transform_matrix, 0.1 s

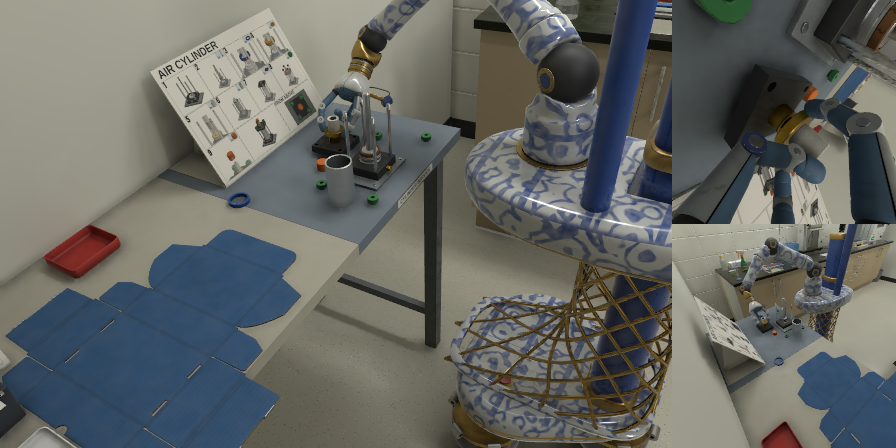R 563 80 865, -3 78 -63, -1 63 78, 47, tips 0 28 103, 30 14 147, -29 14 147. Base. Camera -215 1106 1580, 49 -62 -61, -82 -56 -10
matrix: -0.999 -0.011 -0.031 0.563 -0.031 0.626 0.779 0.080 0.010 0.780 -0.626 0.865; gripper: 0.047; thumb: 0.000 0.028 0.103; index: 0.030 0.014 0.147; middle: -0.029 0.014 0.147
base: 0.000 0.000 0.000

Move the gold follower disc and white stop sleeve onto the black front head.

matrix: -0.999 -0.012 -0.029 0.563 -0.031 0.626 0.779 0.080 0.009 0.780 -0.626 0.860; gripper: 0.032; thumb: 0.000 0.029 0.102; index: 0.017 0.012 0.144; middle: -0.016 0.012 0.144
